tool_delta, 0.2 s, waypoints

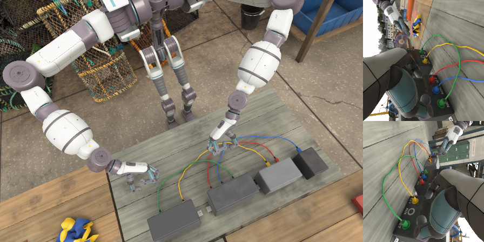R -268 979 210, 28 74 -61, 92 -3 39, 31, tips 24 23 136, 24 94 138, 9 54 93. L 94 979 363, 23 74 -63, 92 3 38, 31, tips 24 -23 136, 24 -95 137, 9 -54 93. Base. Camera 1149, -10 87 48, 99 12 0

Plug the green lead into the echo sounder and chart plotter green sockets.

R498500500500500500501t500500500i500501500m500500500 L498499501500500500501i500500500m500500500 B500500500
